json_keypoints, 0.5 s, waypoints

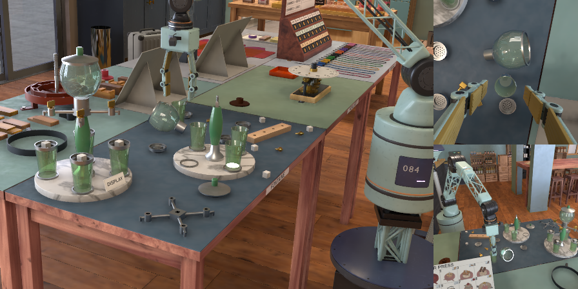R 115 -896 128, 0 0 -100, -33 -94 0, 88. Camera 2210 -547 738, -93 -9 -36, -11 99 5
{"arm": {"points": [114.8, -896.7, 248.3, 133.3, -845.4, 128.5, 97.4, -947.4, 128.1]}}

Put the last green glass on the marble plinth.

{"arm": {"points": [115.8, -895.2, 210.1, 134.3, -843.7, 90.2, 98.0, -946.5, 90.0]}}
